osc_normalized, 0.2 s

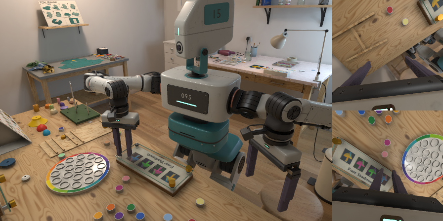R 424 -108 92, 1 0 -100, 40 -92 0, 32. L 346 394 125, -1 -1 -100, -58 -82 2, 128. Base. Camera 907 479 617, -71 -55 -43, -60 80 -3

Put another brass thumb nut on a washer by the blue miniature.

[0.011, -0.293, -0.001, -0.002, 0.002, 0.218, 0.51, 0.000, 0.000, 0.000, 0.000, 0.000, 0.000, -1.00, 0.000, 0.000, 0.000]
